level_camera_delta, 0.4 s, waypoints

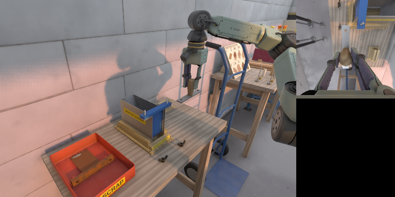R 184 268 673, 0 100 0, -71 0 71, 30. Base. Camera 527, 0 45 89, 100 0 0

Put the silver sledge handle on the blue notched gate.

R423474462500500500490 B500500500
